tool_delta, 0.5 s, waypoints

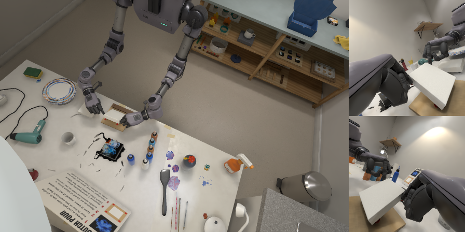R -293 1079 546, 46 75 -48, 20 -61 -76, 0, tips 21 44 80, 20 48 125, 5 43 74, -11 40 67, -27 38 60. L -169 1078 499, -66 75 -7, 65 62 44, 0, tips 21 -44 80, 20 -47 125, 5 -44 74, -11 -40 66, -27 -38 60. Base. Camera 1914, 13 88 46, 99 -14 0

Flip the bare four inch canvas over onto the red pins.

R482497529500500500500t500500500i502515503m500500500r500500500l500500500 L482503528500500500500t500500500i501486504m500500500r500500500l500500500 B500500500
